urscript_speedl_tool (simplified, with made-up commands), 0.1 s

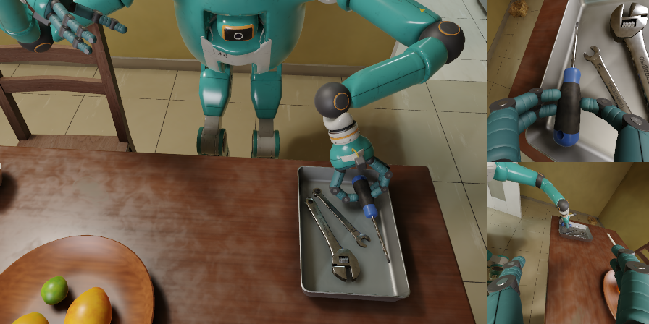R -269 429 683, 85 44 -30, -13 -36 -92, 126, tips 0 -75 146, 12 74 147, -12 74 147. L 270 716 500, 39 80 -45, -92 36 -16, 26, tips 0 24 130, 12 -17 131, -12 -21 131. Camera 754, 0 77 64, 100 0 0

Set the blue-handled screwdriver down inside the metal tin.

right: speedl(in_tool([0.000, 0.000, 0.000, 0.00, 0.00, 0.00]), a=5)
right: rq_move(0)
right: set_thumb([0.000, 0.000, 0.000])
right: set_index([0.000, 0.000, 0.000])
right: set_middle([0.000, 0.000, 0.000])
left: speedl(in_tool([-0.016, 0.001, 0.014, 0.02, -0.02, -0.03]), a=5)
left: rq_move(231)
left: set_thumb([0.000, 0.000, 0.000])
left: set_index([0.000, 0.000, 0.000])
left: set_middle([0.000, 0.000, 0.000])
